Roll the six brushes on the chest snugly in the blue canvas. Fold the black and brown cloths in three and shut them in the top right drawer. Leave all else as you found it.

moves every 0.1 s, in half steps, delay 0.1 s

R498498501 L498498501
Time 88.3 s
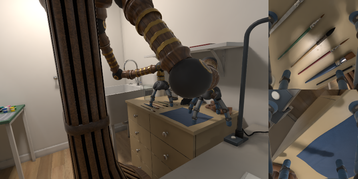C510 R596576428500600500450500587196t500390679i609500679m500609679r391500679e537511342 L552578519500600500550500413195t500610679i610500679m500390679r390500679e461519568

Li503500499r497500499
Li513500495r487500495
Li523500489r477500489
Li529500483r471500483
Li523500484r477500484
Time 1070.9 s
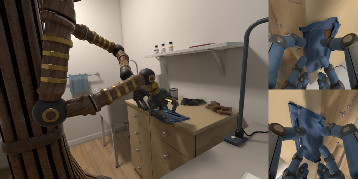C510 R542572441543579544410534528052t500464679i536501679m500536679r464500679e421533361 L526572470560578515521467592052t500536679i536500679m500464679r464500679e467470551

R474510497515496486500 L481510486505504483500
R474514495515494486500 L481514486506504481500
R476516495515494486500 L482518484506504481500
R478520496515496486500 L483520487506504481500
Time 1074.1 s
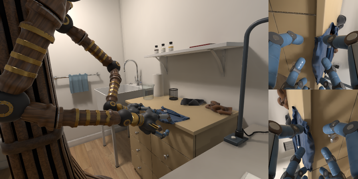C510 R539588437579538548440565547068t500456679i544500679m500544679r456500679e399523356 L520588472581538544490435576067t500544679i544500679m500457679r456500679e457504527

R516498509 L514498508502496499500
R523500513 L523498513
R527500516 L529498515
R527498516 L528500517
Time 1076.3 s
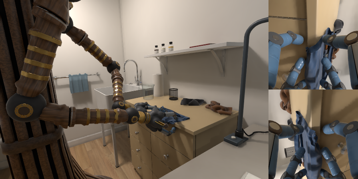C510 R550588442580537546442566548064t500458679i543500679m500542679r458500679e406528362 L530588477581538546488435575064t500542679i543500679m500458679r458500679e458502529

R498494499t500512500i488500500m500487500r512500500 L498494499t500488500i488500500m500513500r513500500
R500492500t500511500i487500500m500487500r512500500 L496494499t500489500i488500500m500512500r512500500
R498492499t500505500i488500500m500493499r506500500 L496494501t500497499i495500498m500506498r505500498
R496492499t500504500i500499499m499498498r505500500 L494494498t500494498i489501496m499512495r509500496
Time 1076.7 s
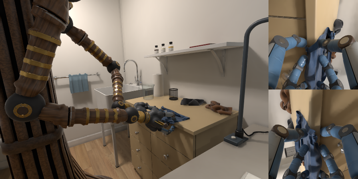C510 R549587442580538546441566547039t500474679i533501681m501532681r473500679e405527362 L529587477581538545488435575039t500527679i532499680m501468681r473500679e458502529

R494492498t500504499i492499496m499489496r505500498 L493492496t500491496i483501493m499518492r513500494
R493490496t500507497i487499494m498485494r510500495 L489490495
R489490495t500508496i482498493m498481493r512500494 L489490495r508499497
R489488495m497482492 L492492498t500499500i494504497m496508497r502499499
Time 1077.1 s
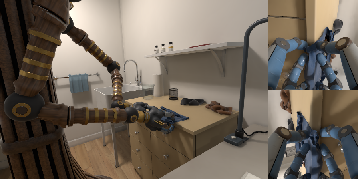C510 R548586441580538546442566548032t500478678i530503679m503530680r478500677e404527361 L528586476581538545488435575025t500520676i525496678m504476678r481501675e458502529

R492488498t500502499i491497496m497489495r504500498 L490490497t500499500i492504496m495509496r502499499
R494488498t500501500i490496496m496489495r504501499 L489490495t500498500i490505496m495511495r503499499
R492486498t500502499i489496495m496487494r504501498 L489488495i489505495m495512494r504500499
R493486496 L489486495t500498499m495513494
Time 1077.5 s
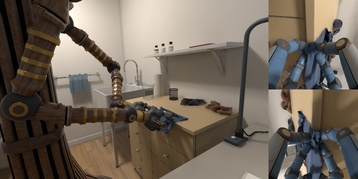C510 R547586441580538546441566548024t500482676i527505679m505526679r485500675e403526361 L527586476580538546488435575024t500518676i525495679m505474679r484500674e457502529

Rt500501500r502500499
R492488498i490495495m495488494r500500501 Lt500501501i491506496m495511495r499500501
Rt500499501i490495496m495489495r499500501 Lt500503502i493506497m494509496r496500502
Rt500498501i491495496r498500501 Lt500503502i494506498m494508497r495500503
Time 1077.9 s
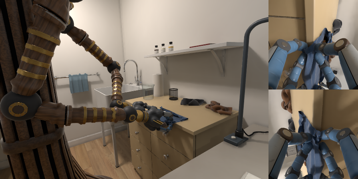C510 R547585441580538546441566548024t500483676i528505679m506527680r485500675e403526360 L527585476580538546488435575025t500518676i526493679m506473680r485500675e457502530

Rt500497502i493495497m494491497r497500502 Lt500503501m494507497r495500502
Rt500493503i496495499m495497499r491500504 Lt500502501i495507498m494507497r497500502
Ri495495499 Lm494506497r497500501
Ri493494498m494495497 Lt500501501i501501500r498500501
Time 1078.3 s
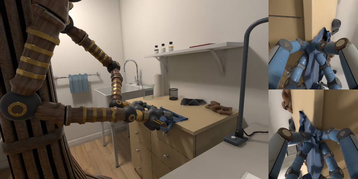C510 R546585441580538546442566548031t500478678i529506680m506528681r480500677e403526360 L526584475581537546488435575022t500521677i522500678m501479678r480500677e457502530

Ri492493497m493493496 Lm500499501
Ri491492496m492492496
R496494499i490491496m491491496
R495500496i488491495m493495498 L495504496
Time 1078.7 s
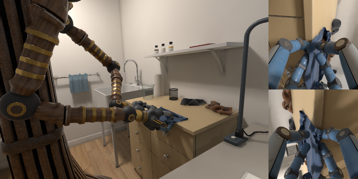C510 R546585441580538546442566548028t500476679i530506681m501523678r476500679e403526360 L526584475581538546488435575024t500522678i522500678m500478678r479500678e457502530

R491504495i487490494 L491508495r499500501
R490502493i487489494m497499500 L491504495i501500501
R489500495i493494496m503503501 L493498496
Ri503502501m504504502
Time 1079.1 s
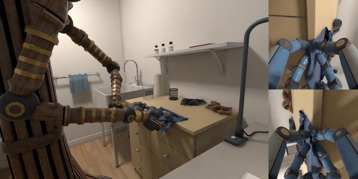C510 R545585440580537547442566548025t500476679i518495676m495520677r476500679e402525359 L525585474581537546488435575024t500522678i523500678m500478678r478500679e457503529

R498500499i506505503m504504502
Ri506505503 L498498501
hold
Ri502501501
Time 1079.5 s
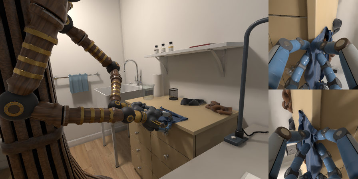C510 R545585440580537546442566548029t500476679i524500679m500524679r476500679e402525359 L525585474581538546488435575024t500522678i524500679m500478678r478500679e457503529

hold
Rt500505500i496500500m500495500r504500500 Lt500498499i496500498m500504498r504500498
R498496499i495500500 L498496499t500497499i495500498r505500498
R496494499t500505500i495500500m500495500r505500500 L496494499m500504498
R496494499t500505500i495500500m500495500r505500500 L496494499
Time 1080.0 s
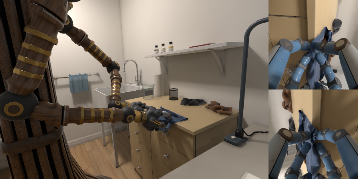C510 R544585440580537546442566548020t500481679i520500679m500520679r480500679e401525359 L525585474581538546488435575018t500519677i519500677m500481677r482500677e457503529

R496492499t500505500i495500500m500495500r505500500 L496494499
R498492499t500505500i494500500m500494500r505500500 L498494499t500499500m500501500
R498494499t500505500i494500500m500494500r505500500 L498494499i499500500r501500500
R496494499t500505500i494500500m500494500r505500500 L497492497m500501500
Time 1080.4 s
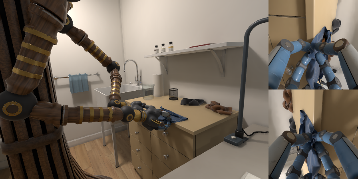C510 R544584439580537546442566548007t500487679i514500680m500513680r486500679e401525359 L524584474581538546488435575016t500518677i518500677m500483677r483500677e457502529

R496494499t500505500i494500500m500494500r506500500 L497492497m500501500
R496494499t500507499i492499499m500493499r506500499 L496494499t500499500i499500500m500502500r501500500
R496494499t500508499i490499500m500491500r508501499
R498494499t500509499i491499499m500489499r510501500 L498496499
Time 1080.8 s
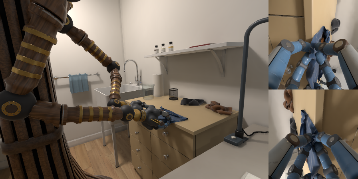C510 R544583439580537546442566548004t500488682i513502683m501512682r487499681e400524359 L524583474581538546488435575014t500518677i518500677m500484677r484500677e457502530

Rt500510498i494498496r511501499 L498496499t500499500i498500500r501500500
Rt500510497i488498495m499489496r511501496 Lm500501500
Rt500511494i481497492m499483493r515501492 Lr501500500
Rt500514492i475498489m499478489r521501489 Lt500499499i499500499r502500499
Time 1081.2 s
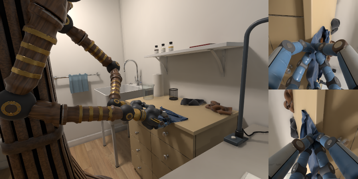C510 R544582439580537546442566548000t500490683i513503685m501510684r488498684e400524359 L524583474581538546488435575012t500517677i516500677m500485677r485500677e457502530

Rt500516491i475497488m499478489r522502488
Lt500499500m500501500
Rm499478489
hold
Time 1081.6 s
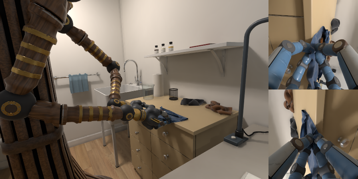C510 R544582439580537546442566548000t500490683i513502685m501510684r488498684e400524359 L524583474581538546488435575010t500516677i515500676m500486677r486500676e457502530

hold
Li499500500
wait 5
R498494499499500502500 L500494500499500502500t500499500
R500490500499500504500 L500490500499500504500
R500488500496500505500 L500486500496500505500m500501500
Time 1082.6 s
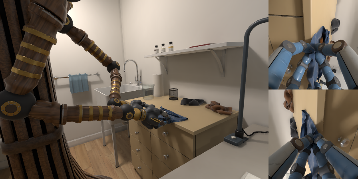C510 R544581439580539546441565547000t500490683i513502685m500510684r488498684e400524359 L524582474580539546489435575009t500515677i515500676m500486677r486500676e457501530

R498498499500500500500 L498498499500500500500r501500500
hold
hold
Li499500500
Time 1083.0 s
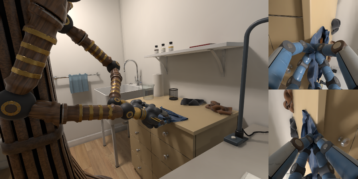C510 R544581439580539546441565548000t500490683i513502685m500510684r488498684e400524359 L524582474580539546489435575009t500515677i514500676m500487677r486500676e457501530

hold
hold
Lm500501499r501500500
Lt500499500
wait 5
Re508502488
Re512502481
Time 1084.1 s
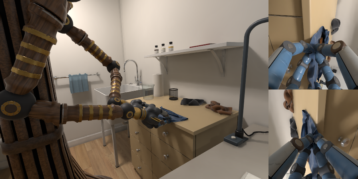C510 R544581439580539546441565547000t500490683i513502685m500510684r488498684e401524358 L524582474580539545489435575008t500514677i514500676m500487676r487500676e457501530

Re511502482
Re511502484
Re513502483
Re513502483
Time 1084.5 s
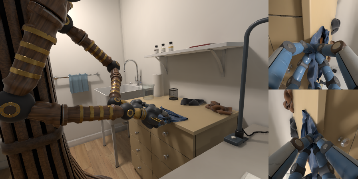C510 R544581439580539546441565547000t500490683i513502685m500510684r488498684e403524354 L524582474580539546489435575008t500514677i514500676m500487676r487500676e457501530

Re513502483
Re513502483
Re513502483
Re513502483
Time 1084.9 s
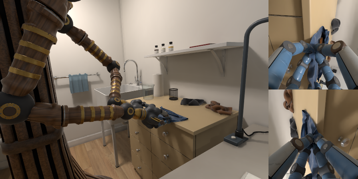C510 R544581439580539546441565547000t500490683i513502685m500510684r488498684e405525350 L524582474580539545489435575008t500514677i514500676m500487676r487500676e457501530

Re516502482
Re516502480
Re518502480
Re519502478
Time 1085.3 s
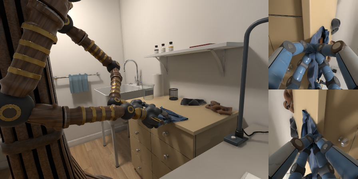C510 R544581439580539546441565548000t500490683i513502685m500510684r488498684e409525345 L524582474580539545489435575008t500514677i514500676m500487676r487500676e457501531

Re521500479
Re521500477
Re523500478
Re524500476
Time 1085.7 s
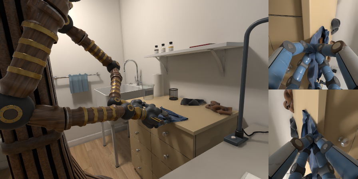C510 R544581439580539546441565547000t500490683i513502685m500510684r487498684e413525340 L524582474580539546489435575008t500514677i514500676m500487676r487500676e457501530

Re526500474
Re529500473
Re533500472
Re536498471
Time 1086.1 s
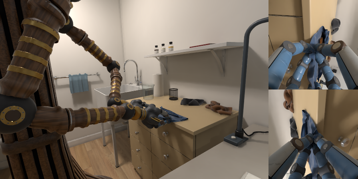C510 R544581439580539546441565547000t500490683i513502685m500510684r487498684e419524334 L524582474580539545489435575008t500514677i514500676m500487676r487500676e457501530

Re538498470
Re540498470
Re542496471
Re544494471
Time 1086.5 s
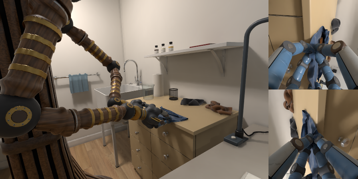C510 R544581439580539546441565548000t500490683i513502685m500510684r487498684e427524327 L524582474580539546489435575008t500514677i514500676m500487676r487500676e457501531

Re548494470
Re552494472
Re554494472
Re555492475
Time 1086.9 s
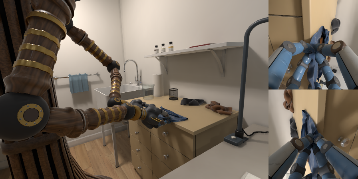C510 R544581439580539546441565548000t500490683i513502685m500510684r488498684e438522321 L524582474580539546489435575008t500514677i514500676m500487676r487500676e457501530

Re557492475
Re561490476
Re564488479
Re566486482
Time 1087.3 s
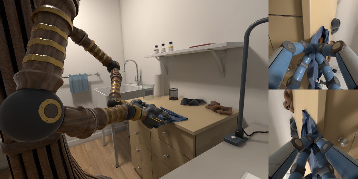C510 R544581439580539546441565548000t500490683i513502685m500510684r487498684e451519315 L524582474580539546489435575008t500514677i514500676m500487676r487500676e457501530

Re567486484
Re569486487
Re572484490
Re573482494
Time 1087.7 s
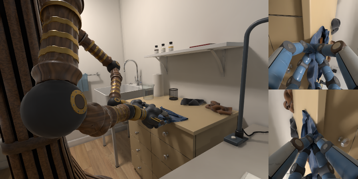C510 R544581439580539546441565548000t500490683i513502685m500509683r487498684e466516312 L524582474580539546489435575008t500514677i514500676m500487676r487500676e457501530

Re574482497
Re571482500
hold
hold
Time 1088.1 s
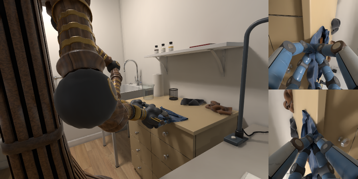C510 R544581439580539546441565547000t500490683i513502685m500509683r487498684e479512312 L524582474580539546489435575008t500514677i514500676m500487676r487500676e457501530

hold
hold
hold
hold
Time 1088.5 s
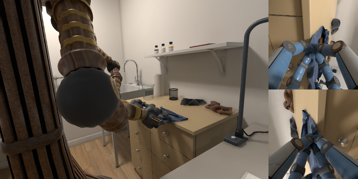C510 R544581439580539546441565548000t500490683i513502685m500509683r487498684e479513312 L524582474580539546489435575008t500514677i514500676m500487676r487500676e457501530

hold
hold
hold
hold
hold
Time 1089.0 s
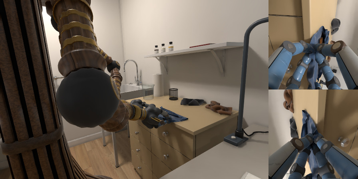C510 R544581439580539546441565548000t500490683i513503685m500510683r487498684e479513312 L524582474580539546489435575008t500514677i514500676m500487676r487500676e457501530

hold
hold
hold
hold
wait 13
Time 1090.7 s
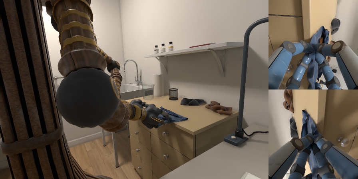C510 R544581439580539546441565547000t500490683i513503685m500509683r487498684e479513312 L524582474580539546489435575008t500514677i514500676m500487676r487500676e457501530

hold
hold
hold
hold
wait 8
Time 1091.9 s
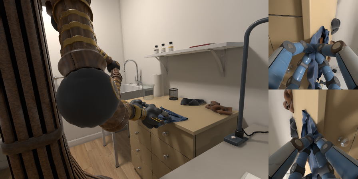C510 R544581439580539546441565547000t500490683i513503685m500509683r487498684e479513312 L524582474580539546489435575008t500514677i514500676m500487676r487500676e457501530

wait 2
R499494502499500502500 L499496502499500502500
R499490502497500503500 L499492502497500503500
R501486502496500505500 L499488502496500505500
R501484502496500505500e517492499 L501484502496500505500
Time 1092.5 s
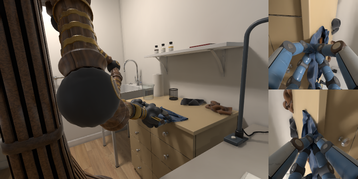C510 R544580439579541546439565547000t500490683i513503685m500509683r487498684e480512311 L524581474579541545490436576008t500514677i514500676m500487676r487500676e458500532

R503482503496500507500 L503482503496500507500
R505480504495500511500 L505480504495500511500
R507478504492502512500 L507478504492500512500
R507476506492500512500 L508476507493498510500
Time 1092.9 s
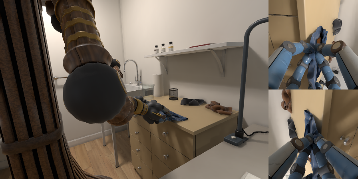C510 R546576440576549543435562544000t500490683i512503685m500509683r487498684e484510311 L526577474576549543496438579008t500514677i514500676m500487676r487500676e458496536

R508474509492500512500 L508478507492498512500
R510476507492500514500 L508478507492500514500
R510476509491500516500 L512476508491500516500
R512476510491500516500 L512478508491500516500
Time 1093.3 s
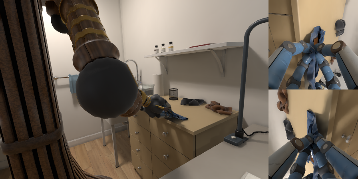C510 R548572441570560540428557540000t500490683i513503685m500509683r487498684e491508312 L528572476569560540501443582008t500514677i514500676m500487676r487500676e458492542

R512478510491500516500 L514478510491500516500i499500500m500502500r502500500
R514478510491500516500e517506520 L514480510489500516500m500501500r501500500
R516478511489500516500e501520523 L514482510491500516500
R514480510489500516500e507518527 L514482510491502516500t500499500
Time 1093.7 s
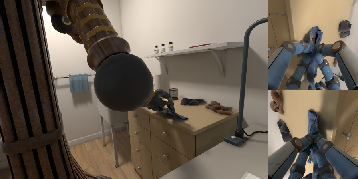C510 R551568443561570536422550536000t500490683i513503685m500509683r487498684e495509316 L531569478561570536508450586008t500514677i514500677m501487677r487501677e458488547

R516482511491500516500e507520533 L516482511489502516500m499502499
R518484511491502516500e496530541 L518484511489500518500i498500499r502499499
R517486511489502517500e489538551 L517486511489500517500
R517486511489500517500e487540559 L517486513491500518500t500498499m500503499
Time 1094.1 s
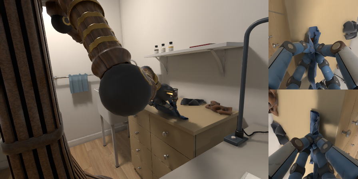C510 R555565445553579531416543534000t500490683i513503685m500509683r487498684e494515324 L535566479553579530513457589007t500514678i514500677m500487677r487500677e458483551

R517486511489500517500e493536560 L517488513491500518500t500499499m500502499
R516490511491500516500e499530560 L517490511489500516500
R514492510492500512500e499526554 L514492510492500514500
R510492507493500510500e497524551 L508494507492500512500i499500500
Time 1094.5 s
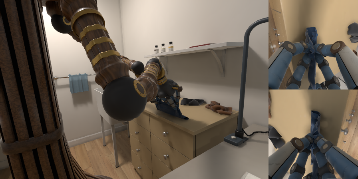C510 R558563447542587525411534530000t500490683i513503685m500509683r487498684e493521335 L538565482542587524518465592006t500514677i513500676m501487677r487500677e458479553

R507494506493502508500e495520544 L509494505493500508500
R505496506496502505500e493516538 L505494504496500505500
Re494510521 L501496502
hold
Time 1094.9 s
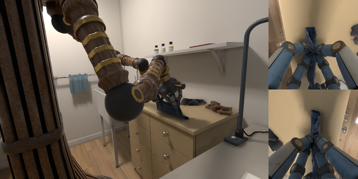C510 R560563449537591521409530530000t500490683i513503685m500509683r487498684e491525342 L540564483537590521520470593006t500514677i514500677m501487677r487500677e459478553

hold
hold
R498498499
hold
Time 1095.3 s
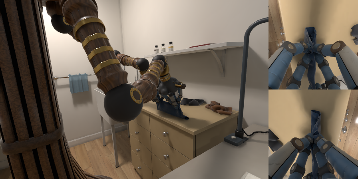C510 R560563449537590521409530530000t500490683i513503685m500509683r487498684e491525342 L540564483537590521520470593006t500514677i514500677m501487677r487500677e459478553

hold
hold
hold
hold
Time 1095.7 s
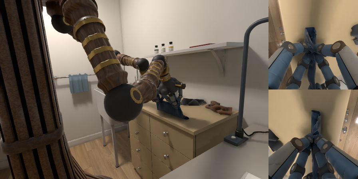C510 R560563449537590521409530530000t500490683i513503685m500509683r487498684e491525342 L540564483537590521520470593006t500514677i514500677m501487677r487500677e459478553

hold
hold
hold
hold
hold
